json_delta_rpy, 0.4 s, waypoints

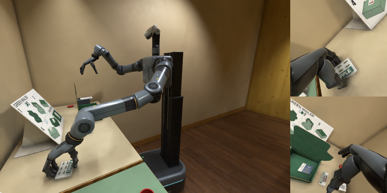R 591 -203 353, 0 0 -100, 100 -1 0, 96, tips 17 -13 122, 29 106 123, 6 107 125, -18 107 121. L 676 516 18, 0 0 -100, -100 4 0, 55, tips 17 -7 124, 26 -79 125, 6 -78 125, -15 -79 121. Base. Camera 493 1060 440, -30 -92 -25, -95 31 -1

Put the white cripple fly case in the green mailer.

{"right": {"position": {"x": -0.2, "y": 0.2, "z": 0.2}}, "left": {"position": {"x": -22.8, "y": -51.9, "z": 47.0}, "rotation": {"roll": -0.3, "pitch": 0.2, "yaw": 1.5}, "grip": 0.38, "thumb": {"thumb_x": -0.1, "thumb_y": -11.3, "thumb_z": 0.0}, "index": {"index_x": -0.5, "index_y": 6.9, "index_z": -0.3}, "middle": {"middle_x": 0.0, "middle_y": 4.6, "middle_z": -0.3}, "ring": {"ring_x": 0.0, "ring_y": 1.0, "ring_z": 0.0}}}
